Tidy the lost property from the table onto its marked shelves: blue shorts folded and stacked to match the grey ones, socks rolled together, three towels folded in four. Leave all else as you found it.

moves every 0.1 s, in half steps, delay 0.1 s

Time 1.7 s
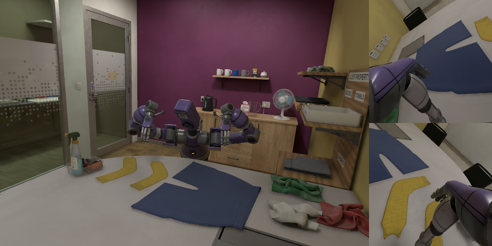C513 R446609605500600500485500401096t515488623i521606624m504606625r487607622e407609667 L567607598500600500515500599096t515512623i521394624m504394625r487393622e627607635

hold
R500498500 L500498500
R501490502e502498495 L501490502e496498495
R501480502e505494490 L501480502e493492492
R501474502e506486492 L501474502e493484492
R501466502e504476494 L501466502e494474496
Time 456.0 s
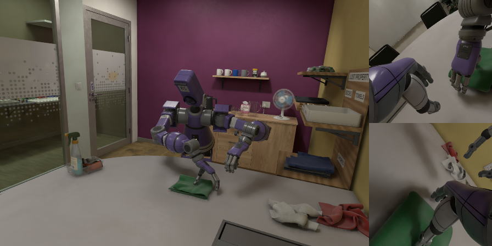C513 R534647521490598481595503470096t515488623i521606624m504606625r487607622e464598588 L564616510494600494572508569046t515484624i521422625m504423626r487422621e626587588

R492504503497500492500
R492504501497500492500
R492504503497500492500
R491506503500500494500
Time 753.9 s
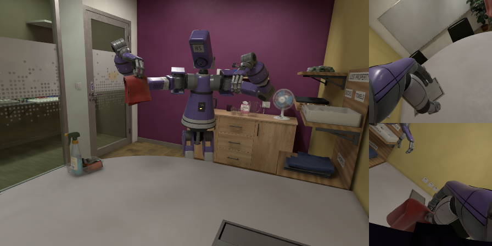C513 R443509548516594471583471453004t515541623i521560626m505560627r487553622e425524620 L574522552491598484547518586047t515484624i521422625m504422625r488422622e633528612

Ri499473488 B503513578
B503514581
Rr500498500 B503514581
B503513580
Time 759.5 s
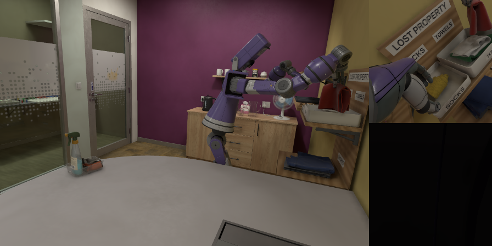C513 R715510567530594516543472586000t523543623i520562627m503554625r487549622e641517561 L720522674513598488428518567047t515484624i521422625m504422625r488422622e675527749

R508502512
R500500500
Rm502489494
hold
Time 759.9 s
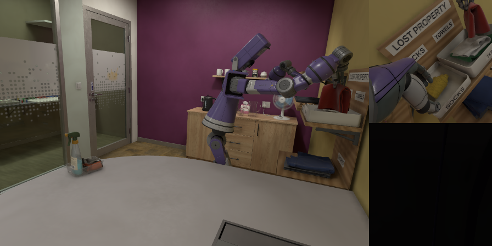C513 R717511570531594515541472587000t523543623i521562627m503554625r487549622e644516564 L720522674513598488428518567047t515484624i521422625m504422625r488422622e675527749

Rm501489494
hold
R497500499
hold
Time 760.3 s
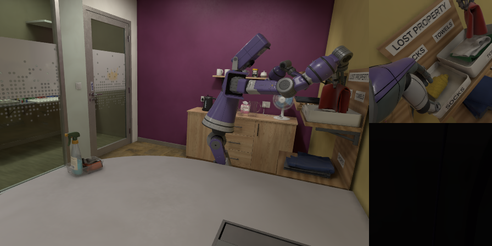C513 R717511570531594515541472587000t524543623i521562627m504554625r487549622e644516564 L720522674513598488428518567047t515484624i521422625m504422625r488422622e675527749

hold
hold
hold
hold
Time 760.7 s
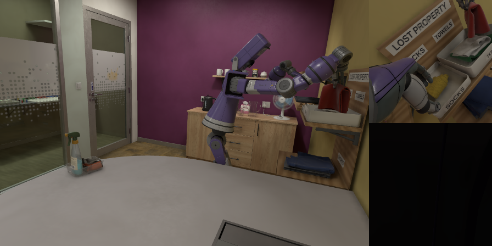C513 R716511570531594516541472587000t524543623i521562627m504554625r487549622e643516563 L720522674513598488428518567047t515484624i521422625m504422625r488422622e675527749

hold
hold
hold
hold
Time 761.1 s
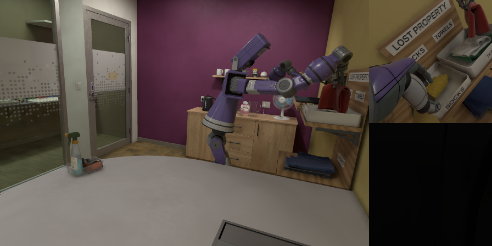C513 R716511570531594516541472587000t524543623i521562627m504554625r487549622e643516563 L720522674513598488428518567047t515484624i521422625m504422625r488422622e675527749

hold
hold
hold
hold
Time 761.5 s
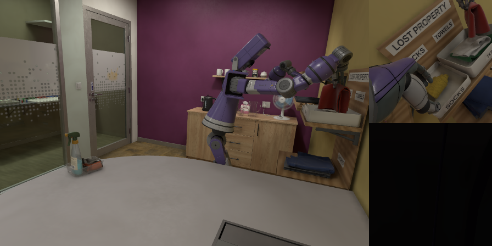C513 R716511570531594516541472587000t524543623i521562627m504554625r487549622e643516563 L720522674513598488428518567047t515484624i521422625m504422625r488422622e675527749

hold
hold
hold
hold
